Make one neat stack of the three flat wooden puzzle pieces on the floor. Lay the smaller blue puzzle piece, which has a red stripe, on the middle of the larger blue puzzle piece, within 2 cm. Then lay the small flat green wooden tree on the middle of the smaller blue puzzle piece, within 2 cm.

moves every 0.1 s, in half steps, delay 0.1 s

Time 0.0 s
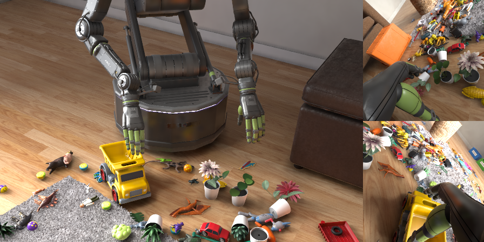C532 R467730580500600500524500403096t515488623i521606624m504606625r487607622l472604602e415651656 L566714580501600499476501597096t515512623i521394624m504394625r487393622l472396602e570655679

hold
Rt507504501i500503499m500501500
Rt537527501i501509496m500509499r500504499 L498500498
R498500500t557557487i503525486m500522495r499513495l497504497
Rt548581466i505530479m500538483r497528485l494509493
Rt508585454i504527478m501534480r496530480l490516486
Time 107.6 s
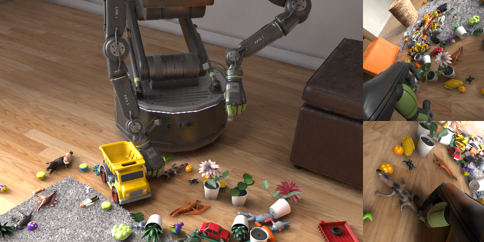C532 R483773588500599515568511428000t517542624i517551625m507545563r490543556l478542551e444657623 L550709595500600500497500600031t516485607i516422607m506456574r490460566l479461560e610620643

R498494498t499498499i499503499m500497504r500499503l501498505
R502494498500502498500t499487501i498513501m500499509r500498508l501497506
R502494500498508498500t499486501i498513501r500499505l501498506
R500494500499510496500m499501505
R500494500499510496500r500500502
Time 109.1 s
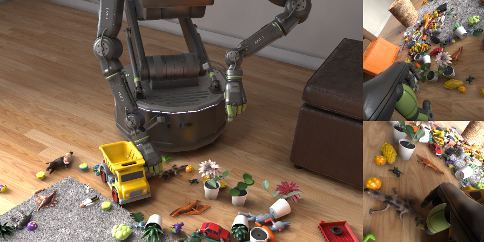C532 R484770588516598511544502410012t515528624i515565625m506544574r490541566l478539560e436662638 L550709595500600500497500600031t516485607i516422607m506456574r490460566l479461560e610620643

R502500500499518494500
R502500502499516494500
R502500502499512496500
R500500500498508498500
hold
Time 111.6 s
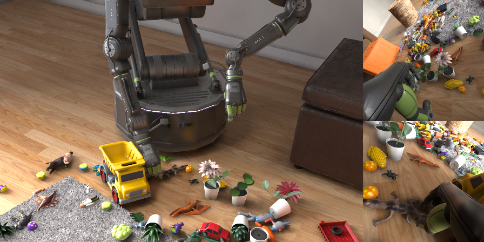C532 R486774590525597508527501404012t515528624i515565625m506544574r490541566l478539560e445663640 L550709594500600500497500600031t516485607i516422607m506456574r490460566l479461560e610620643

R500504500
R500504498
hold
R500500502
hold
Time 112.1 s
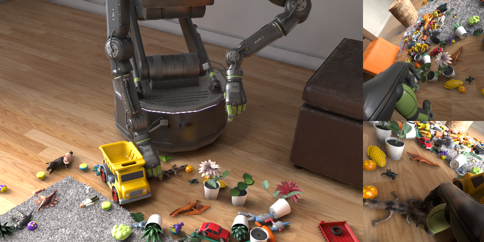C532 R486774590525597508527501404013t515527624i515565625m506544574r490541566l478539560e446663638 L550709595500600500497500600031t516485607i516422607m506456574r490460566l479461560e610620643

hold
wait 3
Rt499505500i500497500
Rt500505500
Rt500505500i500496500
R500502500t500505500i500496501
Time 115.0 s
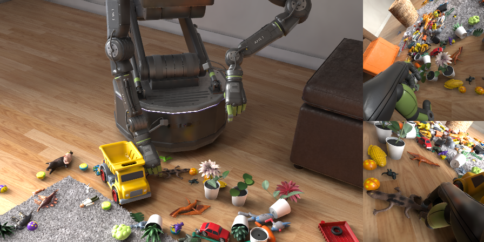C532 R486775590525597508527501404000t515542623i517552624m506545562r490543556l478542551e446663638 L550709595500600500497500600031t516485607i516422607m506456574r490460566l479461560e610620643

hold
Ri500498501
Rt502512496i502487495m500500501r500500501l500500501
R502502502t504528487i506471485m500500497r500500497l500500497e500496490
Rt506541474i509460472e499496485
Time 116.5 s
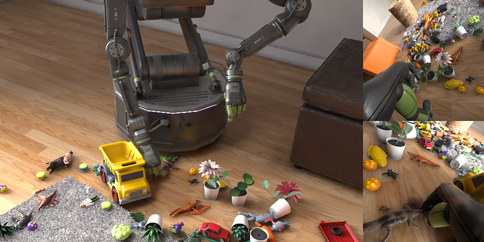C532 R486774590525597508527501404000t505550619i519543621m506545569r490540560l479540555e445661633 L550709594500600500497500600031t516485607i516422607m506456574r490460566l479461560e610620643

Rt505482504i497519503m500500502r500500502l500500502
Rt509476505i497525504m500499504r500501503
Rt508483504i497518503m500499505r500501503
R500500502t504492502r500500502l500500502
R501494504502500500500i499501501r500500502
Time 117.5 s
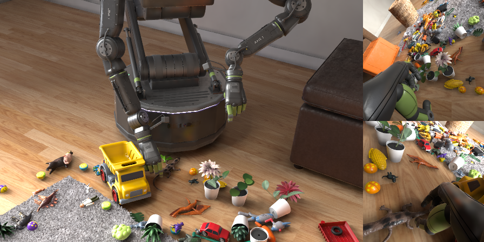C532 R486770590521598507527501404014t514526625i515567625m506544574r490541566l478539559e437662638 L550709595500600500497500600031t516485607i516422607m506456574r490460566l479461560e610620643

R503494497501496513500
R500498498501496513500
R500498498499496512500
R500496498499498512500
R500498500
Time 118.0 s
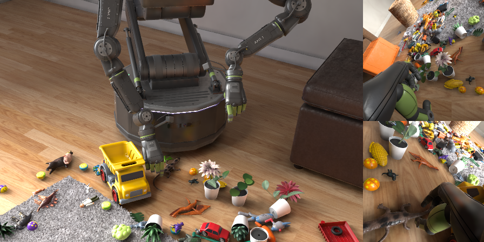C532 R486769589509599508530505405014t515527625i515567625m506544574r490541566l479539560e435660632 L550709594500600500497500600031t516485607i516422607m506456574r490460566l479461560e610620643

hold
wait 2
Rt501499500i500502500
Rt500491502i499511502
Rt500477502i499525502
Rt500468499i500532498
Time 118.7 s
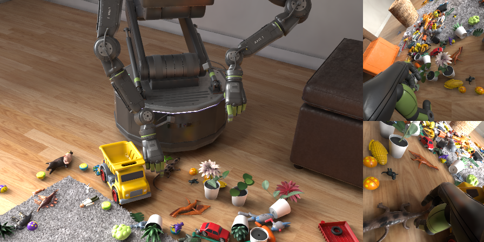C532 R486769589508599508530505405031t515516627i514581628m506544574r490541566l479539560e435660632 L550709595500600500497500600031t516485607i516422607m506456574r490460566l479461560e610620643

Rt500472497i501525496
hold
Rt500493498
hold
hold
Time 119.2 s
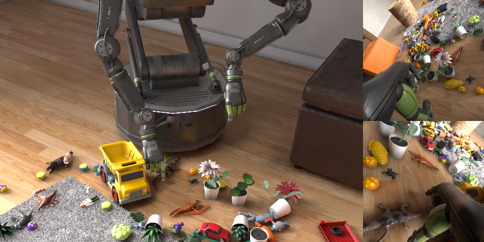C532 R486769589508599508530505405072t515488623i515606624m506544574r490541566l479539560e436660632 L550709595500600500497500600031t516485607i516422607m506456574r490460566l479461560e610620643

hold
R500502500t500504501i500496501
R500506502t500515501i500482499
R500508502t500515500i500483498
R500506502t500512496i500486490
R500506500t500509490i501488484
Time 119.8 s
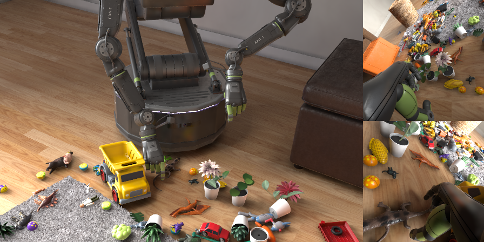C532 R486771589508599508530505405045t515504623i515586620m506544574r490541566l479539560e437660632 L550709595500600500497500600031t516485607i516422607m506456574r490460566l479461560e610620643

R500508500t501511484i501489487
R500506502t501510487i501490494
R500506502t501512492i501491499
R500506502t501510497i501495500
R500506502502498500500t501510499i501495500
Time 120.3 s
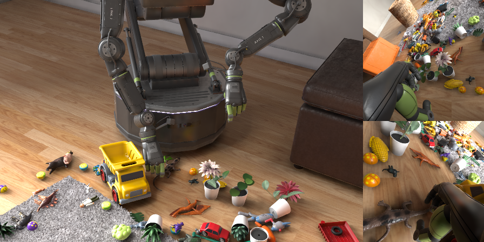C532 R486772590508599508530505405019t517522607i517569608m506544574r490541566l479539560e440661633 L550709595500600500497500600031t516485607i516422607m506456574r490460566l479461560e610620643

R500504502t500499499i501497499r500500499l500500499
Rt500505497i501490495m500500497r500500497l500500498
Rt500501500i500499500m500500501r500499500l500499500
Rm500500501r500500501l500500501
Rt500500501i500500501m500500501l500500501
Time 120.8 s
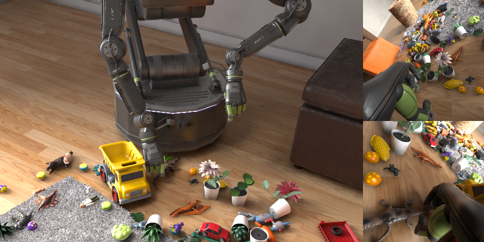C532 R486773590508599509531506405012t517527606i518565607m506543574r490540566l479539559e441661633 L550709595500600500497500600031t516485607i516422607m506456574r490460566l479461560e610620643

Rt501509497i502490496m500500497r500501498l500501498
Rt500503499i500498499m500500499r500500499l501500500
Rt500499501i499504502m500500501r500500501l500500501
hold
hold
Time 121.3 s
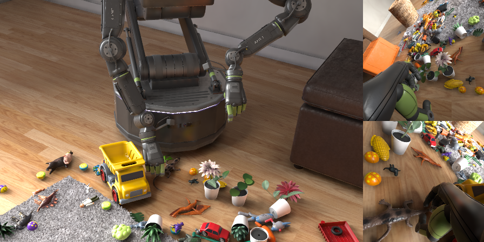C532 R486773590508599509531506405010t517529606i518564608m506543574r490541566l479539560e441661633 L550709595500600500497500600031t516485607i516422607m506456574r490460566l479461560e610620643

hold
R500500500500498500500
R500502500502496500500
R500502500502494500500
R504500501502492498500
R502502500504494499500
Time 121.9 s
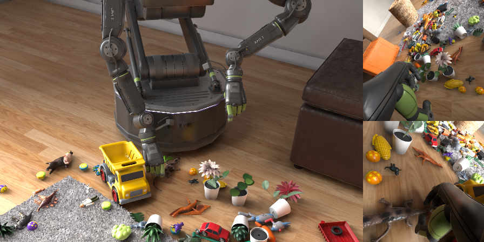C532 R486773590508599510534507406011t517529606i518565608m506543574r490541566l478539560e441661632 L550709595500600500497500600031t516485607i516422607m506456574r490460566l479461560e610620643

R502502500504494501500
R502502502502492500500
R502502502502494500500
R502502502504494501500
R502500500504494501500
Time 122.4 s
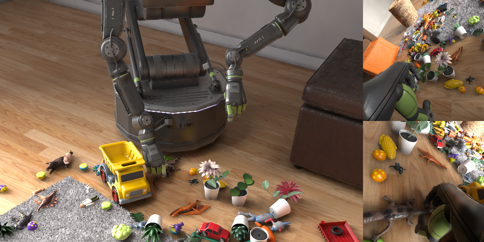C532 R486774591507599513540509409011t517529606i518565608m506543574r490541566l478539560e442660630 L550709595500600500497500600031t516485607i516422607m506456574r490460566l479461560e610620643

R500502500502494498500
R500502500502494498500
R502504502504494501500
R500504498502494500500
R501506496
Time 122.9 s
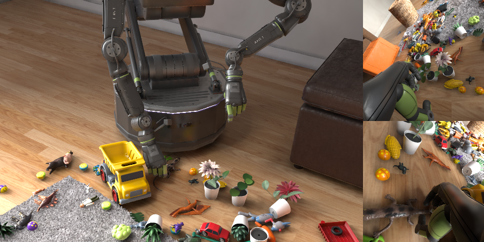C532 R486774591507598516545512411011t517529606i518565608m506543574r490541566l478539560e444660630 L550709595500600500497500600031t516485607i516422607m506456574r490460566l479461560e610620643

R500508498
R500506492498500502500
R499508496
R498510508502500500500e531502509
R498506508e527498506
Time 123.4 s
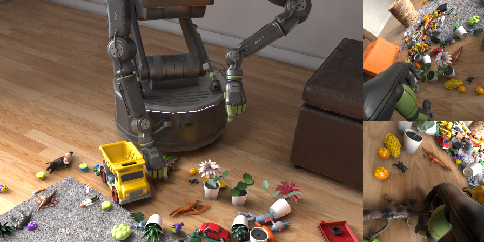C532 R486776590506599516546511412011t517529606i518565608m506543574r490541566l478539560e451661633 L550709595500600500497500600031t516485607i516422607m506456574r490460566l479461560e611620643

Re514496503
hold
hold
hold
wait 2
R498500498
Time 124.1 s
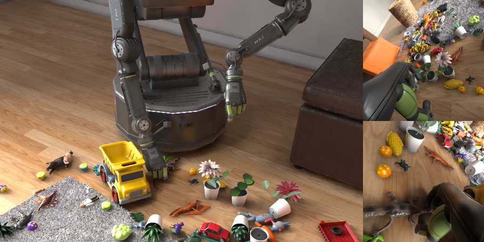C532 R486777591507598517546512412011t517529606i518565608m506543574r490541566l478539560e453661633 L550709595500600500497500600031t516485607i516422607m506456574r490460566l479461560e610620643

hold
hold
Rt500502500i500497500
Rt500505500i500495500
Ri500495500
Ri501495500
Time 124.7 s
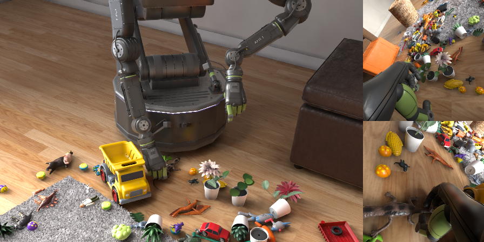C532 R486777591506598517546512412005t517532606i518561608m506543574r490541566l478539560e453660633 L550709595500600500497500600031t516485607i516422607m506456574r490460566l479461560e610620643

Ri501495500
Rt501502500i501495500
Rt500502500i500495500
Rt500499500i500499499
Rt500502499i500496498m500500499r500500498l501500499
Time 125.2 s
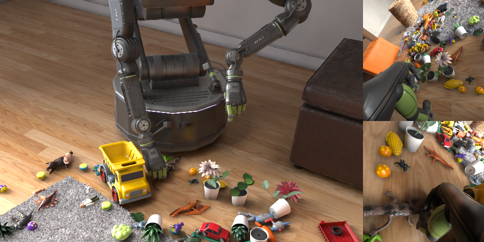C532 R486777591506598517546512412000t517535606i519555608m506543574r490541566l478539560e453660633 L550709595500600500497500600031t516485607i516422607m506456574r490460566l479461560e610620643

Rt501504498i501495497m500500497r500500497l501500497
Rt500504500i500496500m500500501r500499500l501500500
Rt500503501m500500502l500500501
Rt500503501i500500501r500500502
Rt500504500
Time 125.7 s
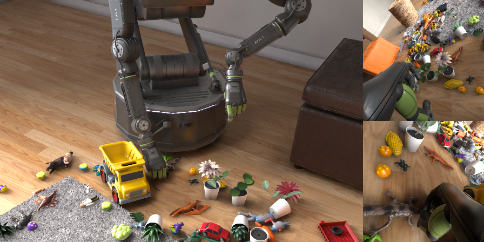C532 R486777591506598517546512412000t518539607i519551608m506543574r490540566l479539559e453660633 L550709595500600500497500600031t516485607i516422607m506456574r490460566l479461560e610620643

Rt500502500
Rt500502498i500497498m500500499r500500499
Rt501504497i501494497m500500497r500500497l500500497
Rt500502499i500497499m500500497
Ri500498499m500500497r500500497
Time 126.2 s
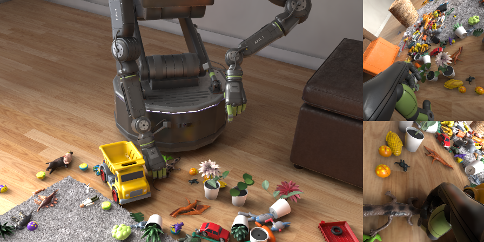C532 R486777591506598517546512412000t518540606i519551607m507543572r490540564l479539557e453660633 L550709595500600500497500600031t516485607i516422607m506456574r490460566l479461560e610620643

Rm500500497r500500497l500501498
Rm500500497
Rt501502499r499501498
hold
Rt500501499
hold
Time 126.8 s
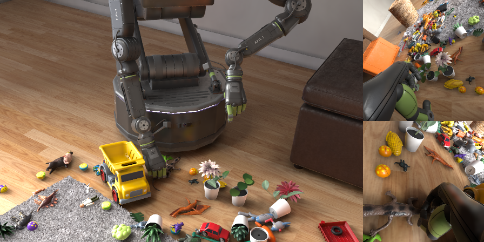C532 R486777591506598517546512412000t518539606i519551608m507543568r490541560l478540555e453660633 L550709595500600500497500600031t516485607i516422607m506456574r490460566l479461560e610620643

hold
hold
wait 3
R501496496e484502498
R502494498e468502495
R504494501e466498488
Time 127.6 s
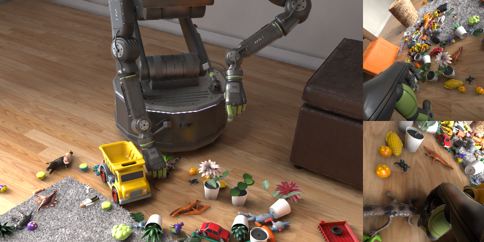C532 R486776590506598517546512412000t517539606i519551607m507543568r490541560l478540555e450661632 L550709595500600500497500600031t516485607i516422607m506456574r490460566l479461560e610620643

R501494506e471496485
R499496506e478494487
R499496504
hold
hold
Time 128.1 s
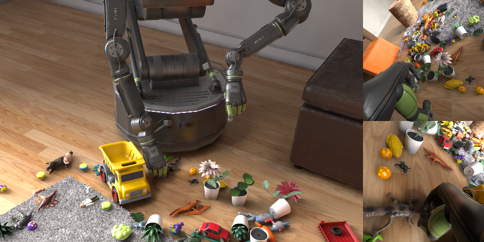C532 R486775591506598516546512412000t517539606i519551607m507543568r490541560l478540555e444660629 L550709594500600500497500600031t516485607i516422607m506456574r490460566l479461560e610620643

hold
hold
R500498500i500499499
Rt500496500i500505500m500500501r500500501l501499501
R500498498t500489501i498516501m500500502r500499503l500500502
Rt499482500i497522500r501498503l500500502
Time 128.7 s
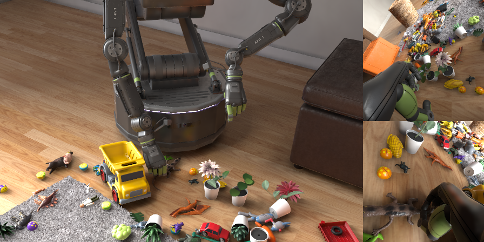C532 R486775591507598516546512412000t517537606i519554607m507543569r490541561l479540556e444659629 L550709595500600500497500600031t516485607i516422607m506456574r490460566l479461560e610620643

Rt499485501i497518500m499500505r500499503l500500502
Rt500490501r500500502
R498502502500502500500t500497500i500502500l500500501
Rt500499499r500501501l500500501
R500502502500502500500r500501501
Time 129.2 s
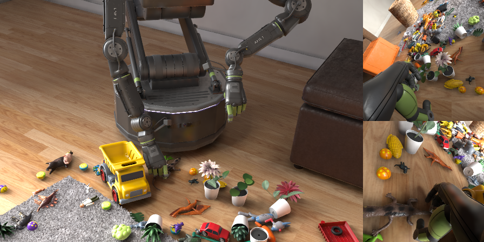C532 R486775591507598516545512411025t517519607i516575608m506543574r490540565l478540558e444660629 L550709595500600500497500600031t516485607i516422607m506456574r490460566l479461560e610620643

R500500498500502500500
R498500500500502500500l501499501
R498498500500502500500
R498500500500502500500
R498500498500502502500
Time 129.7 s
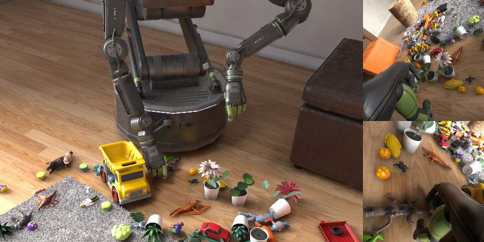C532 R486775591507598516543511411024t517520606i517574608m506543574r490540566l479539560e443660629 L550709595500600500497500600031t516485607i516422607m506456574r490460566l479461560e610620643

R500500500500504502500
hold
R500500502500502500500
hold
R498500500500502500500
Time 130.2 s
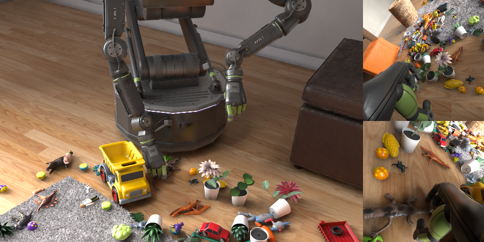C532 R486775591507599515541511410024t517520606i517574608m506543574r490540566l479539560e443660629 L550709595500600500497500600031t516485607i516422607m506456574r490460566l479461560e610620643

hold
R498500500500502500500
R498498500500504500500
hold
R500500500500502500500
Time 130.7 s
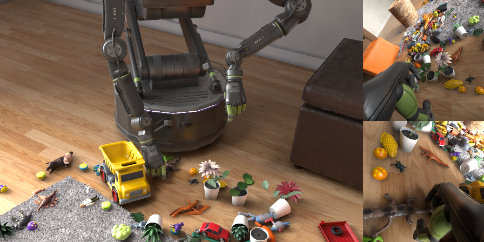C532 R485774591507599515539511409024t517520606i517574608m506543574r490540566l479539560e442660629 L550709595500600500497500600031t516485607i516422607m506456574r490460566l479461560e610620643

R500500500
R500500500500502500500
hold
R500500500500502502500
R498500500498504502500
